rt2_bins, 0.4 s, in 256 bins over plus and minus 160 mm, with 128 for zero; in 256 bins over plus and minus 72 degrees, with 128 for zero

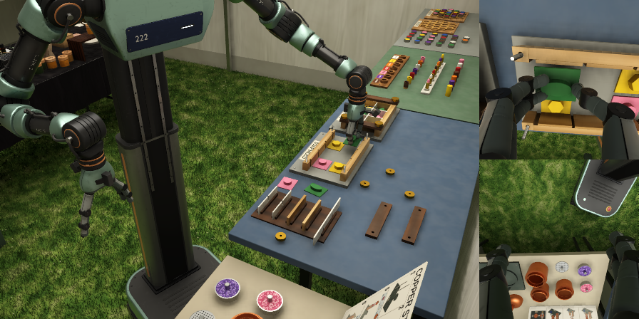R 269 -309 192, 0 0 -100, -38 92 0, 126, tips 0 -75 146, 12 74 147, -12 74 147. L 308 608 70, -1 3 -100, 37 -93 -3, 30, tips 0 25 145, 12 -21 146, -12 -23 146. Base. Camera 1141 -540 881, -67 50 -55, 62 78 -4

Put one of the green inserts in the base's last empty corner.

0 128 128 128 128 128 128 0 128 128 128 128 128 128 128 128 128 128 128 111 127 128 129 225 128 128 128 128 128 128 128 128 128 128 128 128
